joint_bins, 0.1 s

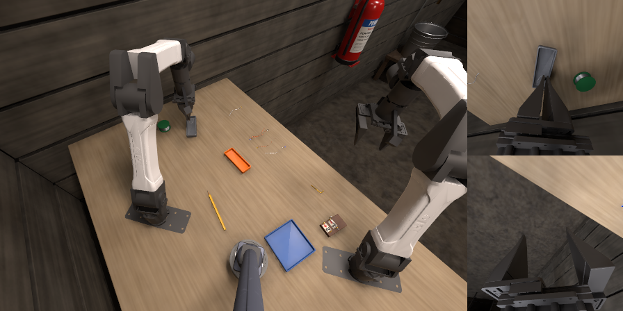R joints -1 26 72 83 87 -1, 398 -297 127, -1 5 -100, -1 100 5, 75. L joints -6 31 77 72 91 15, 423 328 69, -1 1 -100, -36 93 2, 4. Head 14 55. Camera -90 18 635, 56 14 -82, 25 -97 0

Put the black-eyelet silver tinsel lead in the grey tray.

128 128 128 128 128 128 255 129 123 141 119 128 129 8 128 128
